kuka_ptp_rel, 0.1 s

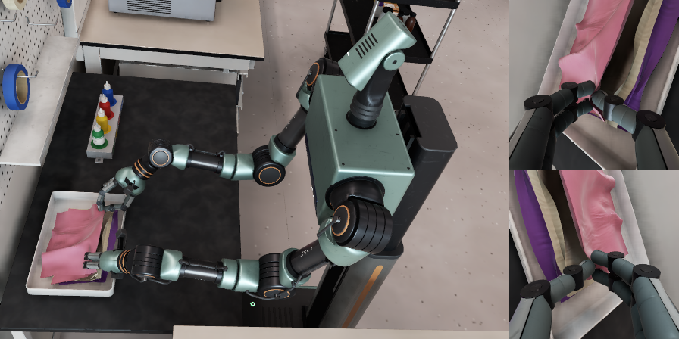R joints 17 -9 85 14 -59 4, 665 -97 62, 66 34 -67, 75 -26 61, 0, tips 0 -8 143, 12 5 146, -12 5 145. L joints 17 -9 84 16 -58 5, 665 91 60, 66 -37 -65, -75 -28 -60, 0, tips 0 6 144, 12 -7 145, -12 -7 146. Torso joints 725. Base. Camera 430 845 1288, -13 -67 -73, -99 4 14

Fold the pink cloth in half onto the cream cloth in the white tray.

R: PTP_REL {A1 0.00, A2 -0.03, A3 -0.06, A4 -0.02, A5 0.05, A6 -0.01}
R: SET_thumb({thumb_x 0.0, thumb_y -1.2, thumb_z 1.0})
R: SET_index({index_x 0.0, index_y 1.3, index_z 0.3})
R: SET_middle({middle_x 0.0, middle_y 2.2, middle_z -0.1})
L: SET_thumb({thumb_x 0.0, thumb_y 1.8, thumb_z 1.0})
L: SET_index({index_x 0.0, index_y -1.6, index_z 0.9})
